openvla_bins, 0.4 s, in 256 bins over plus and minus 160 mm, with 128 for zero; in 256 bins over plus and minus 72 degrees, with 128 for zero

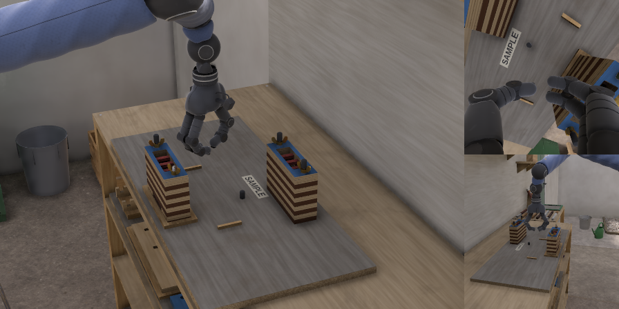R -58 -15 1903, 2 88 47, -71 35 -62, 16, tips 0 -20 159, 15 19 160, -15 18 160. Base. Camera 1025, -3 -88 -47

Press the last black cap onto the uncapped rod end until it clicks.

175 171 139 128 121 125 27 128 128 128 128 128 128 128 128 128 128 128 128
